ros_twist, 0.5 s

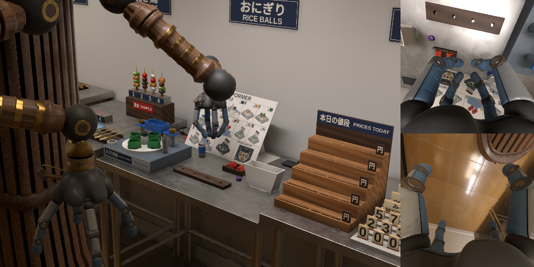R 301 -445 241, 0 0 -100, 77 64 0, 195, tips 0 -110 179, 109 0 179, 0 109 179, -109 0 179. L 301 624 147, 9 -15 -98, -86 -51 0, 32, tips 0 26 179, 26 0 179, 0 -26 179, -26 0 179. Base. Camera 875 -1433 883, -27 90 -33, 96 29 1

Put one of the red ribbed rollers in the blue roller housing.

right_twist: {linear: {x: 0.000, y: 0.000, z: 0.000}, angular: {x: 0.00, y: 0.00, z: 0.00}}
right_gripper: {position: 0.195}
right_thumb: {thumb_x: 0.000, thumb_y: 0.000, thumb_z: 0.000}
right_index: {index_x: 0.000, index_y: 0.000, index_z: 0.000}
right_middle: {middle_x: 0.000, middle_y: 0.000, middle_z: 0.000}
right_ring: {ring_x: 0.000, ring_y: 0.000, ring_z: 0.000}
left_twist: {linear: {x: 0.143, y: -0.020, z: -0.125}, angular: {x: -0.10, y: -0.10, z: 0.95}}
left_gripper: {position: 0.032}
left_thumb: {thumb_x: 0.000, thumb_y: 0.000, thumb_z: 0.000}
left_index: {index_x: 0.000, index_y: 0.000, index_z: 0.000}
left_middle: {middle_x: 0.000, middle_y: 0.000, middle_z: 0.000}
left_ring: {ring_x: 0.000, ring_y: 0.000, ring_z: 0.000}
cmd_vel: {linear: {x: 0.000, y: 0.000}, angular: {z: 0.000}}
